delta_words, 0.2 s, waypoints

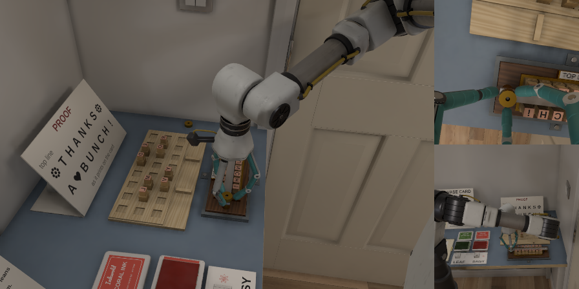R 54 633 575, -1 100 2, 48 -2 88, 28, tips 0 -20 199, 18 10 199, -17 10 199. Base. Camera 691, 3 64 77, 100 -5 0

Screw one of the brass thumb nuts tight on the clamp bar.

R up 6 ccw 21 open 2t500499500i500500500m498500500 B500500500
